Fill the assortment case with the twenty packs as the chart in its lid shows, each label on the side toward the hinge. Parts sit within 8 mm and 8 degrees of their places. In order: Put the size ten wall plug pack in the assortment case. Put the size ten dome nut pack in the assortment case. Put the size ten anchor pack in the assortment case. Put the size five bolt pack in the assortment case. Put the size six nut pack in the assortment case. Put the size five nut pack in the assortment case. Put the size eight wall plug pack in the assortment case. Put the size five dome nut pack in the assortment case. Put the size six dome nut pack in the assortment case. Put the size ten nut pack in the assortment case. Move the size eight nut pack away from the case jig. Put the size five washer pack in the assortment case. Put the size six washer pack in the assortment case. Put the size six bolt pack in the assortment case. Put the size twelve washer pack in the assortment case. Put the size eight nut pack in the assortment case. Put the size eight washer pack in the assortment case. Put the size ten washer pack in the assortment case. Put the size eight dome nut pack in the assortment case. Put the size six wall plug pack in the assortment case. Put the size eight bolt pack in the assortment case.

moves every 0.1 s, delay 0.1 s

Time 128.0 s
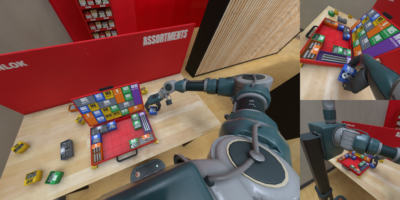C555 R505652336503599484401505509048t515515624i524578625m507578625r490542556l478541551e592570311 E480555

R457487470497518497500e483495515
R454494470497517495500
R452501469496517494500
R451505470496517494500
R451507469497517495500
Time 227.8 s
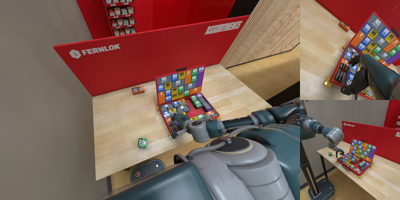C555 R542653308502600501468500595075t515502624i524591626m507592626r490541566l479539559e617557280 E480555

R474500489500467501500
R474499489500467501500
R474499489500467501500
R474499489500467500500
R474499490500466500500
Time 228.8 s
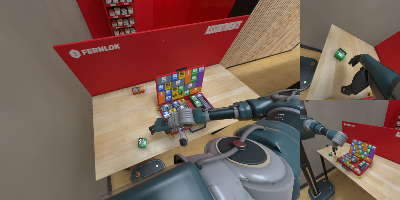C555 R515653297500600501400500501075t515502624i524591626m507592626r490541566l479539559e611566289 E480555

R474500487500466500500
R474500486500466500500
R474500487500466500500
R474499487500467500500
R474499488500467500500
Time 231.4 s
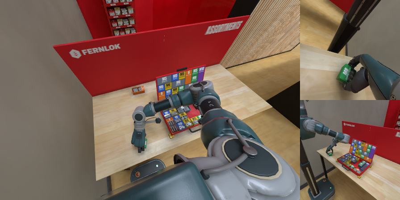C555 R489669286500600501491501400049t515514625i524578625m507578626r490541564l479540558e560589321 E480555

R499498499500501500500i499489499r500500497l501501498
R500487499500504500500r500500497l500500498
R501475499501509500500i499490499r500500497l500500498
R504469501501519499500
R508470503502528499500r500501497l500501498e537480494
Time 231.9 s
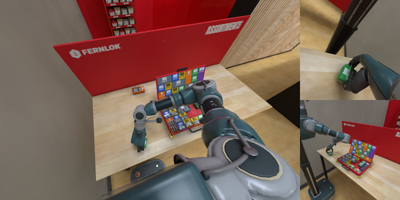C555 R490664286500600501485501401048t515514624i523578625m506577625r490540560l479540554e564587321 E480555

R514475506502533499500e545479488
R519481509502535499500e549480481
R523488512502535499500r499501499l500501499e549482475
R525493513502534499500e547483471
R525497514502534498500e542484470
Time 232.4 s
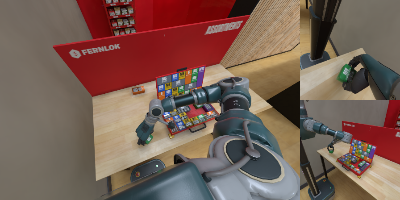C555 R498652291504600504432505427048t515514624i523578625m506577625r490542557l479541552e586576314 E480555

R525498514501534498500r500501499e537483470
R525499514501534497500
R526499514501534497500
R526499514501534497500
R526500514500534498500
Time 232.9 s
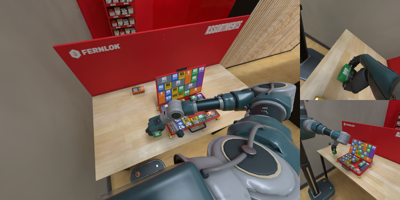C555 R512651299510599502402510481048t515514624i523578625m506577625r490543556l478542551e605568298 E480555

R526500515500534498500
R526500515500535497500
R526499515499535497500
R526499515499534497500
R527499515499534497500
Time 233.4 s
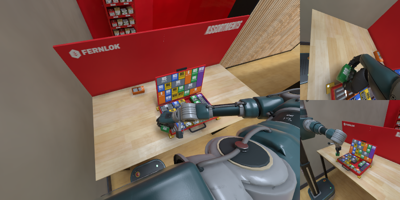C555 R527651308513599494411514542048t515514624i523578625m506577625r490543556l478542551e613561286 E480555

R527499515499535498500
R527499515498535498500
R527500515498534498500
R527500515498534499500
R527499515498535499500
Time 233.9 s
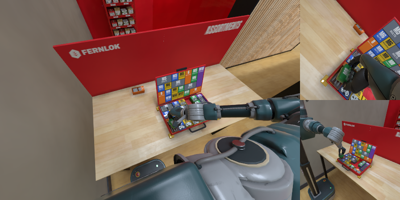C555 R542651316509598484454519587048t515514624i523578625m506577625r490543556l478542551e616556281 E480555

R527499515498535499500
R528499515498534499500
R528499515497534500500t500520497m501490498
R528499515497534500500
R527500514498534500500
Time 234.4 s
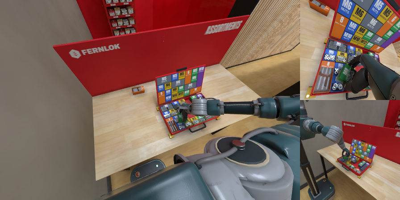C555 R557651324497597477515523596048t515514624i523578625m506577625r490543556l478542551e617553279 E480555

R528499514498534500500
R528499514498534501500
R528500513498534501500
R528500513498534501500
R526501513499533502500
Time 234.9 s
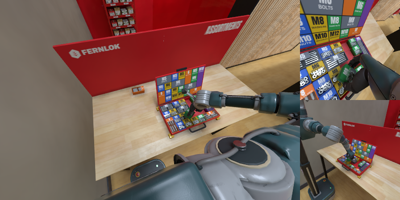C555 R572651332480596481568527568048t514515624i524578625m507578626r490543556l478542551e617553279 E480555

R521503510499527502500
R514504506499519501500
R507502502500510500500
Rt502520497
hold
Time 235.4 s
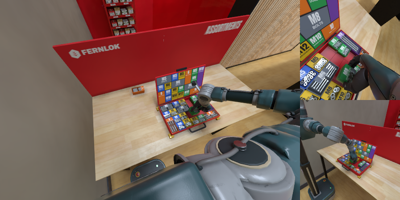C555 R581653337471595490589531533048t514515624i524578625m507578626r490543556l478542551e616554280 E480555

hold
R499506499
R498514499500500499500
R498520498
R498522498
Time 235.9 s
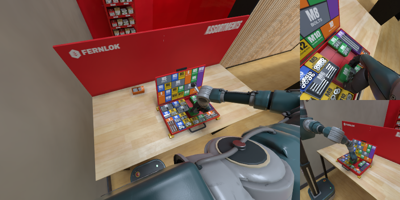C555 R581657337472595490590530532048t514515624i524578625m507578626r490543556l478542551e616555281 E480555

R497519497t503520497m499489498
R496514497
R497509498
R498505499
R499501499
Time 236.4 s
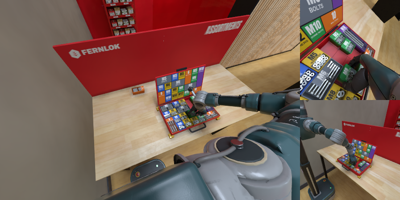C555 R580665337472596490590530532048t515514624i523578625m506577626r490543556l478542551e614560285 E480555

hold
hold
R498499498t500510499i500495500m500495499
R497499498t500499500i500499500m500499500
R497498498i500501500m500501500
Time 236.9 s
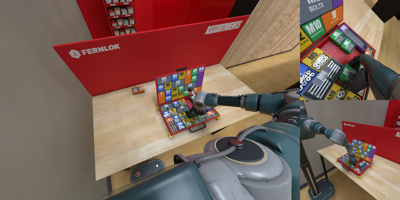C555 R580666337472596490590529533049t515514624i524578626m506578626r490543556l478542551e614561285 E480555

R496498498t500499500i500502500m500502500
R494497497t500499500i500502500m500502500
R492498496t500498500i500503500m500503500
R491498496t500493500i500508500m500509500r500500503l500499501
R490498495t500490500i500511500m500512499r500499504l501497503
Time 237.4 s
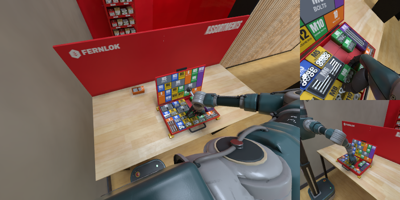C555 R577665336472596490590529532056t515511625i524582626m506581626r490543556l478542551e614561285 E480555

R491499496t500493500r500498507l501498505
R493499497m500504499l500499503
R496499497r500501503l500500502
R498497498m500499500r500500502l500500502
R501491499i500500499r500500502
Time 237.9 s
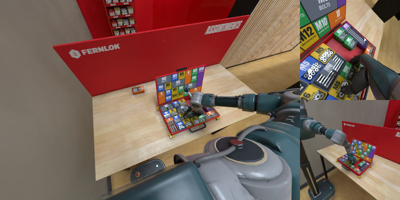C555 R574665335472596490590529532076t515502625i524593626m507593625r490541563l478539556e613562286 E480555

R501484499i500499499l500500502
R492479495501496498500i500499500r500499501
R479475490502491496500r500499501l501500502
R462473485503485494500
R449473483504481492500
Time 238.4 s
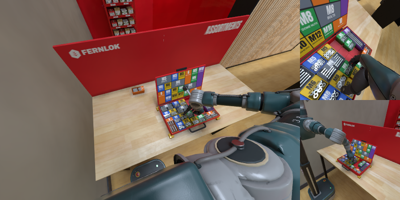C555 R569655332477597490588525541074t515502625i524592625m506591625r490540566l479539559e614559284 E480555

R441476486504479492500
R438480491503479492500
R437485497502480493500e465532539
R435489503501481494500e457530543
R436492510500482494500
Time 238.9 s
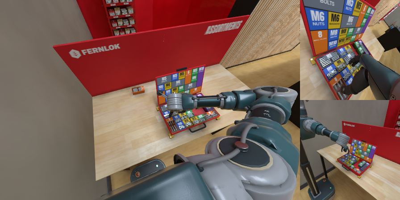C555 R538644328495599490569511572074t515502625i524591625m506591625r490540566l479539560e604572298 E480555

R438494515499483494500
R440496521499483495500
R442498526499484496500
R446500532500484498500e455502523
R451502538500484499500e462496519
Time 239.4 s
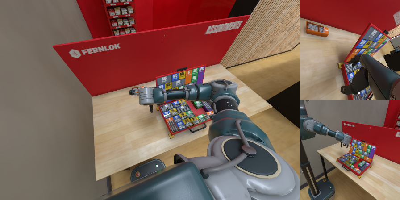C555 R507642339508599487545508589074t515502625i524591625m506591625r490540566l479539560e576583317 E480555

R460504545501483501500e472495513
R468505551502483502500e482494509
R479506556504483505500e491494505
R486508559504483507500e498496502
R491512559504482507500e498499501
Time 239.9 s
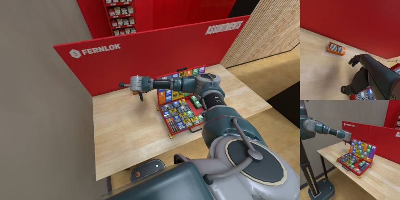C555 R490645366508599492515506599074t515502625i524591625m506591625r490540566l479539560e562581324 E480555

R489516556504482507500e492502502
R478524547504481505500
R469530536504481502500
R471528526503485502500
R480519520503489503500
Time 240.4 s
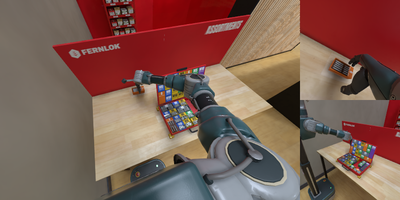C555 R478656392503600498481503598074t515502625i524591625m506591625r490540566l479539560e552583326 E480555

R492510511
R499503503502498501500
R502500500
R501500499
R501502499t500502500i500497500m500497500
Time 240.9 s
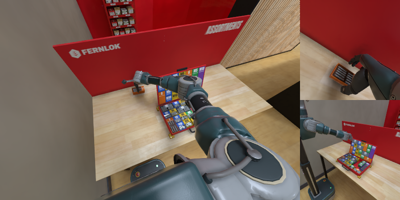C555 R475660396501600501473500596074t515502625i524591625m506591625r490540566l479539560e545585325 E480555

R501511500t500508500i500492500m500492500
R503520501t500511500i500488500m500488500
R502519501t500511500i500488500m500488500
R501511500t500510500i500488500m500488500
R500504499t499500500i500493500m500493500
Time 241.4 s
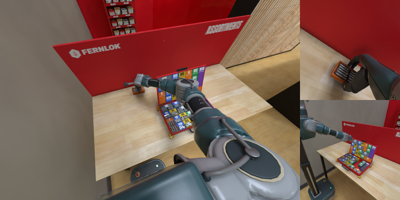C555 R476667397501600501473500596051t515512625i524578626m506578625r490540566l479539560e543589324 E480555

Rt500506499i499499499m500499499r500500499l500500499
Rt501515498i499497499m500497498r500500497l500500497
Rt502521497i499495499m500495498
Ri499493499r500500497l501500497
Rt501520497i499490499m499490498r500500497
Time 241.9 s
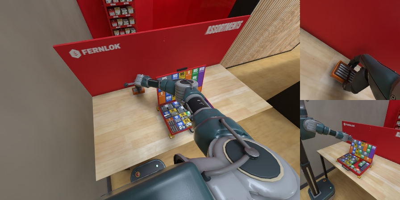C555 R476668398501600501473499596049t516514624i523577625m507577625r490540563l479539557e542589324 E480555

Rr500500497l501501498
R500498498r500500497l500500498
R500485497r500500497l500500498e505490504
R500468494
R501453485500499500500r500501498l500501498
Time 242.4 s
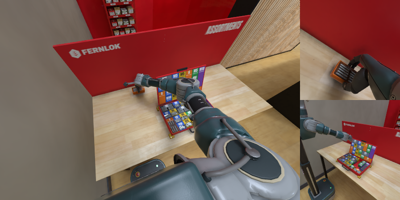C555 R476664397501600501473499596048t515514624i523577625m506577625r490540559l479539554e544588324 E480555

R501449473500497499500
R501456458500493499500e533481501
R500468445500487499500r499501499l500501499e533485498
R501480438499479500500e536488494
R503485437499472500500e537489491
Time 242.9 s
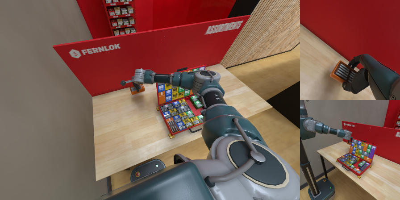C555 R476643377501600502460499592048t515514624i523577625m506577625r490541557l478541552e560578326 E480555

R510491437499469500500r500502499l500501499e540490487
R517495438499469500500e542488484
R527499441498470500500e544486480
R536501447498471500500e545484476
R545503456499472500500e546479472
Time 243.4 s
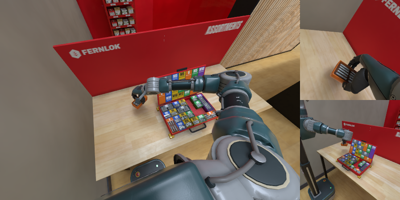C555 R485640346501600501418500558048t515514624i523577625m506577625r490543556l478542551e581572318 E480555

R551504466499474500500
R553505479499477500500
R552505489499480500500
R552506497500482500500
R553506503500484500500
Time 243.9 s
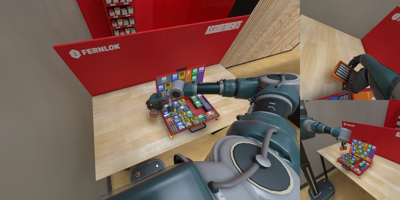C555 R512642334500600501402500519048t515514624i523577625m506577625r490543556l478542551e602562303 E480555

R555507507499484500500
R558507511500485500500
R559508515500485500500
R559508518500486500500
R558508520500487499500
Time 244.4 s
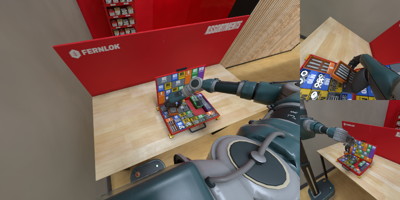C555 R543646340500600501400500491048t515514624i523577625m506577625r490543556l478542551e611559291 E480555

R558509522500488499500e497501505
R557510523500489499500e492503513
R556510525501490499500
R550510524501492499500
R539509520500494499500
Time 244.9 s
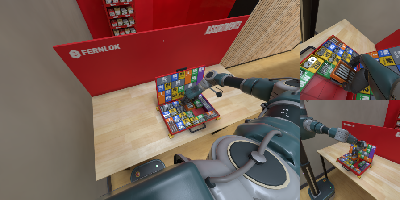C555 R574652352500600501404500471048t515514624i523577625m506577625r490543556l478542551e609560294 E480555

R525506513500496499500t500520497m500491498
R511502505
R503500500
hold
hold
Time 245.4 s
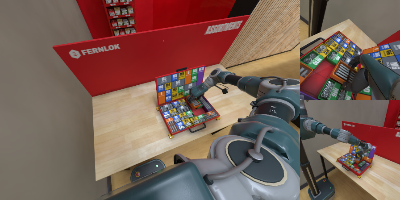C555 R584654357500600501406501467048t514514624i523577625m506577625r490543556l478542551e605564299 E480555

R498504499499500500500
R498508499498500501500
R498510499
R499508498
hold
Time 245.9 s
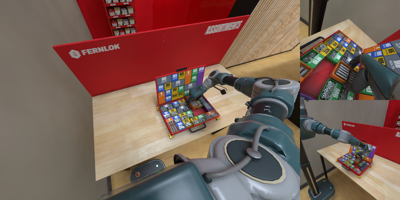C555 R583658357500600499406499467048t514514624i523577625m506577625r490543556l478542551e603566301 E480555

hold
hold
hold
R499503500499501500500
R499506500498501501500
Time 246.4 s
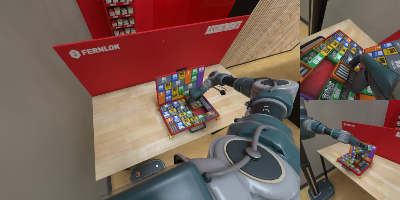C555 R583658357500600499406499467048t514514624i523577625m506577625r490543556l478542551e602567301 E480555

R498508501498500501500
R498508501
R499506500
R499503499
Rt502520497
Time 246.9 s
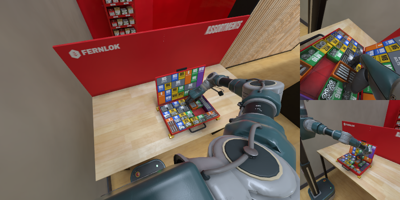C555 R583663358499600497405498467048t514514624i523577625m506577625r490543556l478542551e599571304 E480555

hold
hold
Rt501510499i500495499m500495499
Rt499500500i500499500m500499500
R499498498t500499500i500501500m500501500
R500497498t500499500i500502500m500502500
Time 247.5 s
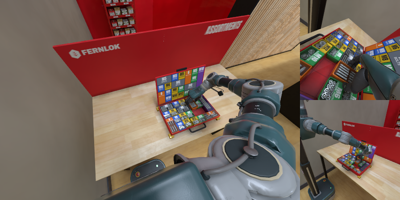C555 R583663359499600497405498467051t515512624i523578625m506578625r490543556l478542551e598571304 E480555

R500496498t500499500i500503500m500502500
R500494497t500498500i500503500m500503500
R502490489t500492500i500508500m500508500r500500503l500498503
R506486477t500491500i500511500m500511500r500499504e518484484
R512487463r500496505l501498506e525480474
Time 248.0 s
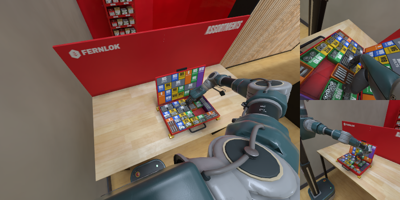C555 R584660356499600497406498467063t514507624i523585625m506585625r490543558l478541552e601569302 E480555

R517491452r500498505l501500504e527480466
R519494447r500500504l501500502
R517495448r500501503l500500502
R513496458r500500502
R510497470r500500502l500500502
